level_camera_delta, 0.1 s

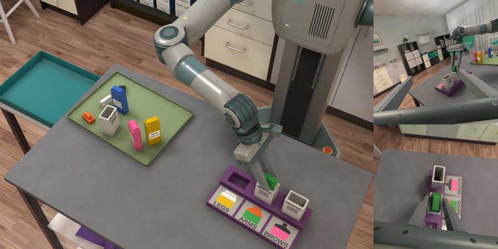R 228 1113 676, 37 89 -26, -58 0 -82, 39. L 563 995 658, -95 7 -30, -29 12 95, 128. Base. Camera 1243, -1 78 62, 100 1 0

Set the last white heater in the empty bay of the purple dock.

R498476502500500500500 L500500500500500500500 B500500500
